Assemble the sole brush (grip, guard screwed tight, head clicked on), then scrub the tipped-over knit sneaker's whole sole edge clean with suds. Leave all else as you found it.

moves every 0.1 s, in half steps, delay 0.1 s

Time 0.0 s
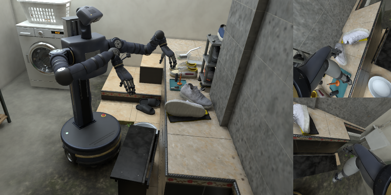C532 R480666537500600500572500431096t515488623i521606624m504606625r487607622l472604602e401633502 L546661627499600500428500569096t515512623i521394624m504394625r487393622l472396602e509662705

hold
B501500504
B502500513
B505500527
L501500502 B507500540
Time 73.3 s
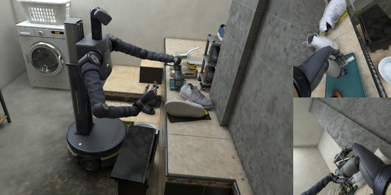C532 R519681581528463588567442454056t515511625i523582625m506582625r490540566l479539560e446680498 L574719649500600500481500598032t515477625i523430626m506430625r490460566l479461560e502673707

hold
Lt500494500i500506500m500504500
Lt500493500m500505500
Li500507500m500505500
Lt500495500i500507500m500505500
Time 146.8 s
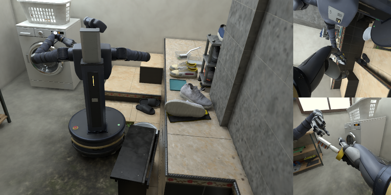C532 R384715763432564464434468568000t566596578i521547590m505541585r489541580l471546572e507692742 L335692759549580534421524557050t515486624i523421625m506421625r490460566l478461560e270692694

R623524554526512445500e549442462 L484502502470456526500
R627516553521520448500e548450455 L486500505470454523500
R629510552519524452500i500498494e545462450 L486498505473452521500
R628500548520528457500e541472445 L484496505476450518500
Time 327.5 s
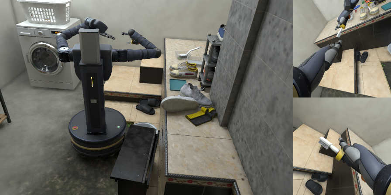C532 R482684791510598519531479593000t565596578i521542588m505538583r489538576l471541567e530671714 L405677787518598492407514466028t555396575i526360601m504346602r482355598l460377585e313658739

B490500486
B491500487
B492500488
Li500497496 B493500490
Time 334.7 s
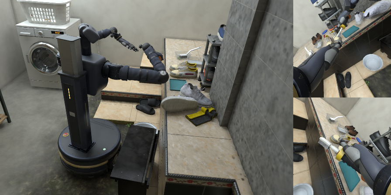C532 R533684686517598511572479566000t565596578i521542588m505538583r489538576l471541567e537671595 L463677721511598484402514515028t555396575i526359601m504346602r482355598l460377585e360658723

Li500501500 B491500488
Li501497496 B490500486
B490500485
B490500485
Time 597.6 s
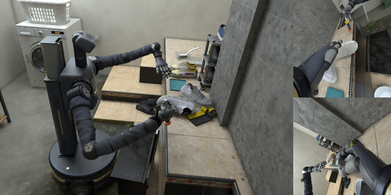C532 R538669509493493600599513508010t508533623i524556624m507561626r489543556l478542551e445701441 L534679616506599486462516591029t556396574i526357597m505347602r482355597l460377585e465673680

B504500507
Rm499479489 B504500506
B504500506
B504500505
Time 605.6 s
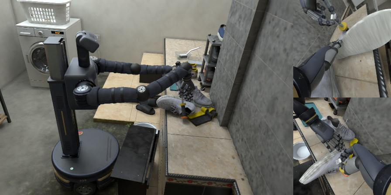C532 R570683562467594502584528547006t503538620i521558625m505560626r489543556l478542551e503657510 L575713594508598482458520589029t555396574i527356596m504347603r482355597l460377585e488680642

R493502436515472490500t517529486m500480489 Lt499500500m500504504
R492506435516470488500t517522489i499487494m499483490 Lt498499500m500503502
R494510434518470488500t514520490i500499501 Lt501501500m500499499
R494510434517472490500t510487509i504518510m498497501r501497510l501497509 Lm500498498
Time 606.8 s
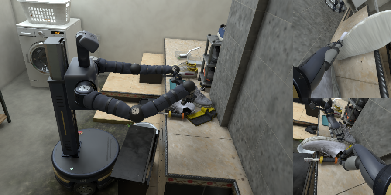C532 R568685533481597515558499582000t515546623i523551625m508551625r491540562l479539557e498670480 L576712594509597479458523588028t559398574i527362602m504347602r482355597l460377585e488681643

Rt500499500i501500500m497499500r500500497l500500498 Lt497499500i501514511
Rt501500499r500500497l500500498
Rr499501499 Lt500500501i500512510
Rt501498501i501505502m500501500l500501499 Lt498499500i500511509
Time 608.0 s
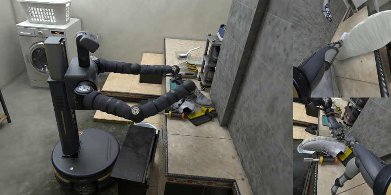C532 R568685534481597515558499582096t515464607i522629608m504631609r486627607l470617591e498670480 L575712594509597480458522588027t556396574i527360601m504347602r482355597l460377585e488681643

R500502500498506499500t500509507i499488509m500488509r501491508l502493507 Li500504503
R498504501498516499500t500512510i500488510m500488510r500488510l501494507 Li500503502
R495508505496532501500t500511508i500487509m500488509r500488509l501493507 Li500502502
R493512510492548500500t500508505i500495504m500495504r500494504l501496503 Li500504504
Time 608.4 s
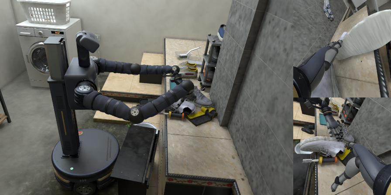C532 R567685534483597515565500576096t515473614i521619616m504620617r488620614l471615595e497671478 L575713594509598480458522588028t555396575i527359599m504347602r482355597l460377585e488681642

R490514512488560499500t500505503i500496502m500496502r500497502 Li500504504
R490516514487564501500t500502502i500497501 Lt500500499i500503504
R492518514487566501500t500508503i500490504m500493502
R492518514488568499500t500497498i500501500m500499500 Li500502503
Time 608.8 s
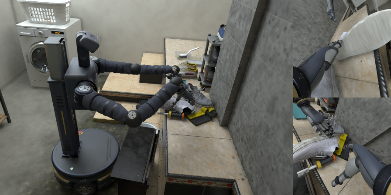C532 R565688536489599512591505540096t515479619i521613620m504615620r488615617l473609599e494673472 L575713594509598481458521588029t555396574i527358598m504347602r482355597l460377585e488681642

R494516515488568499500t500502500i500501499 Li500502502
R494518515487566501500t500498499i500505498l499504497e518484532
R494526519490552499500t501500500m500501500 Li500502502
R495536526494530498500t500499500 Lt502501500i500502502
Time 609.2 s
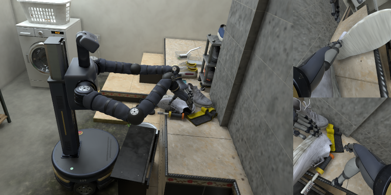C532 R564692539495600507599505491096t515481619i521613619m504614620r488615617l473610599e496671476 L575713594509598481458521588029t555396574i527357597m504347602r482355597l460377585e488681642

R494546529498512501500 Lt500500501
R497552530499504502500
R501542525 Lt499499500
R501528517
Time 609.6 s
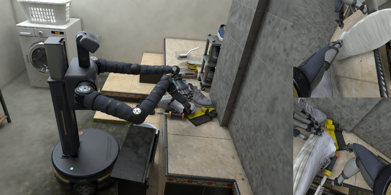C532 R563702545496600506598505482096t515480619i521614619m504614621r488615617l472611598e498674481 L575713594509598481458521588029t556396575i527357597m504347602r482355597l460377585e488681642

R500514508
R499506504 Lt501500500i499502502
R500502500
hold
Lt499500500
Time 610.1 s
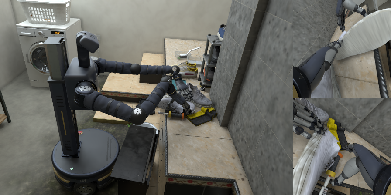C532 R563705547496600506598505482096t515480619i521614619m504614621r488615617l472611598e498676483 L575713594509598481458521588029t557396574i527357597m504347602r482355597l460377585e488681642

Lt498500500
Lt499500500
Lt498499500i500502503
Lt499499500
R498500499 Lt499499500
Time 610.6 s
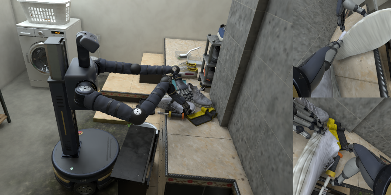C532 R563705547496600506598505482096t515480619i521614619m504614621r488615617l472611598e498676482 L575713594509598481458521588030t556396574i527357597m504347602r482355597l460377585e488681642

Lt501501500
Li500502502
Li500501502
Lt499500500
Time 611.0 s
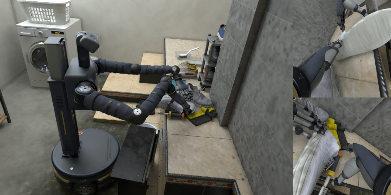C532 R563705547496600506598505482096t515480619i521614619m504614621r488615617l472611598e498676482 L575713594509598481458521588030t556396574i527356597m504347602r482355597l460377585e488681642

Lt502501500i500502502
R500506500 Li500501501
R500514500
R502524501 Lt502501501i500502502
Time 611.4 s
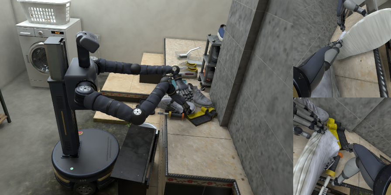C532 R563706547496600506598505482096t515480619i521614619m504614621r488615617l472611598e498677482 L575713594509598481458521588031t557397574i527356596m504347602r482355597l460377585e488681642

R502530501
R502532501500502500500 Li500503503
R502528501 Lt498499500i500503503
R500522500 Lt497498500
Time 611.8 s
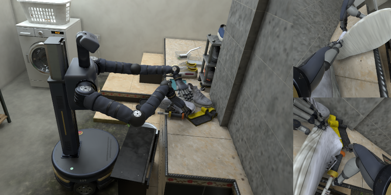C532 R563712547496600506598505481096t515480619i521614619m504614621r488615617l472611598e498680482 L575713594508598481458521588031t558398575i527356596m504347602r482355597l460377585e488681642

R500514500
R500510500 Lt495498500i500503503
R500506500 Lt497499500
R500504500 Lt497499500i500503504
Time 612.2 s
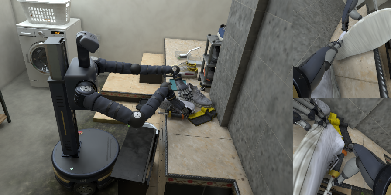C532 R563715547496600506598505481096t515480619i521614619m504614621r488615617l472611598e497682482 L575713594508598481458521588029t556396575i527357596m504347602r482355597l460377585e488681642

Rt500501500i500499500r500498501l500499501 Lt497499500i500504504
Rt500510505i500490505m500492505r500490505l500491506 Li500503504
Rt500512506i500489506m500489505r500487504
Rt500512505i500490505m500488504r500488503
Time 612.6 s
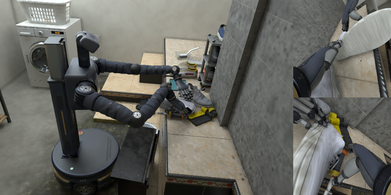C532 R563716547496600506598505481096t515484621i521609622m504610623r488609620l472606601e497682482 L575713594508598481458521588029t554396575i526357597m504347602r482355597l460377585e488681642

Rt500503501i500498501m500501500r500497501
Rt500510503i500496501m500502500
Rt501523505i499489503m500498500 Lt500499500i501503503
Rt501538505i499482504m500492501
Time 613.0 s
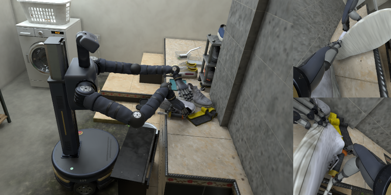C532 R563715547496600506598505481096t515486622i521607624m504606625r488604622l472602603e497682482 L575713594509598481458521588029t554395575i526357597m504347602r482355597l460377585e488681642

Rt502539504i499481504m500492501
Rt502542504i499478505m500492501r500497500l500498501 Lt496498500
Rt502541504i499477505 Lt495498500
Lt500500501
Ri499478505 Lt502501500
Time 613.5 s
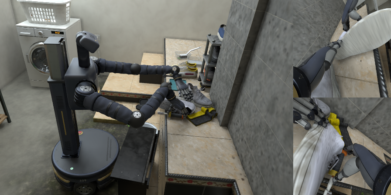C532 R563715547496600506598505481096t514488623i521606624m504601626r488601622l472601604e497682482 L575713594509598481458521588028t554395574i527357597m504347602r482355597l460377585e488681642

hold
Lt499500500i500502502
Lt501500500
Rt503541504 Lt499500500
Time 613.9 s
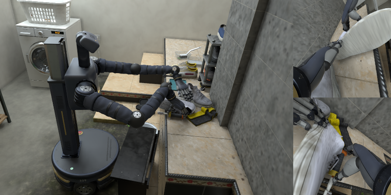C532 R563715547496600506598505481096t514488623i521606624m504601626r488601622l472600604e497682482 L575713594508598481458521588029t556396574i527357597m504347602r482355597l460377585e488681642

Lt501500500
Lt500500501
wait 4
Lt500500499
hold
hold
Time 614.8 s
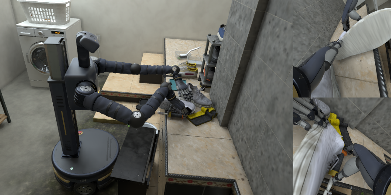C532 R563715547496600506598505481096t514488623i521606624m504601626r488601622l472600604e497682482 L575713594508598481458521588029t556396575i527357597m504347602r482355597l460377585e488681642

Lt499499500
hold
hold
Lt501500500
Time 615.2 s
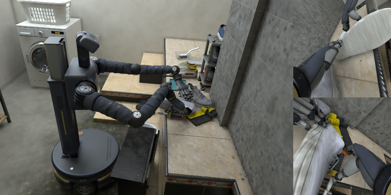C532 R563715547496600506598505481096t514488623i521606624m504601626r488601622l472600604e497682482 L575713594508598481458521588029t555396574i527357597m504347602r482355597l460377585e488681642

hold
Lt502501500
Lt500500501
hold
Li501502503
hold
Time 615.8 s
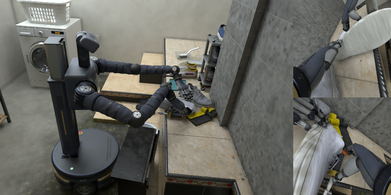C532 R563715547496600506598505481096t514488623i521606624m504601626r488601622l472600604e497682482 L575713594508598481458521588029t556396574i527357597m504347602r482355597l460377585e488681642

Lt499500500
Rt503541504 Li501501502
Li500502503
Li500503504
Lt499499500i500505506
hold
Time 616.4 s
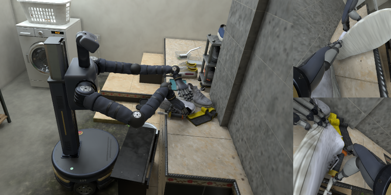C532 R563715547496600506598505481096t515488623i521606624m504601626r488601622l472600604e497682482 L575713594509598481458521588030t555396575i527356597m504347602r482355597l460377585e488681642

Lt500499500i500505506
Lt501500499i500501501
Li500505505
Li500501500
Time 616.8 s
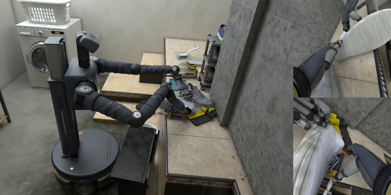C532 R563715547496600506598505481096t515488623i521605624m504601626r488601622l472600604e497682482 L575713594509598481458521588029t557396574i527357598m504347602r482355597l460377585e488681642

Lt501500500i500502502
Lt500500501i500501500
Lt499500501i500501501
Lt500501501
Li500502502
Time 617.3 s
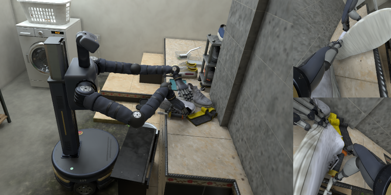C532 R563715547496600506598505481096t515488623i521605624m504601626r488601622l472600604e497682482 L575713594508598481458521588029t557396574i527356596m504347602r482355597l460377585e488681642

Lt499500501i500502502
hold
Lt498499500i500502503
hold
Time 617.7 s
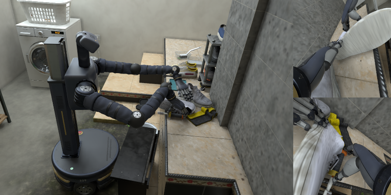C532 R563715547496600506598505481096t515488623i521605624m504601626r488601622l472600604e497682482 L575713594508598481458521588030t556396575i527357596m504347602r482355597l460377585e488681642

Lt499500500
Li500502502
Lt499500500
hold
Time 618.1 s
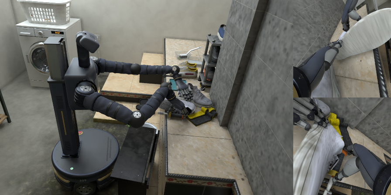C532 R563715547496600506598505481096t515488623i521605624m504601626r488601622l472600604e497682482 L575713594508598481458521588030t556396574i527357597m504347602r482355597l460377585e488681642

Lt498499500
Ri499480505
hold
Lt499500500
Rm500492501
hold
Lt499499500
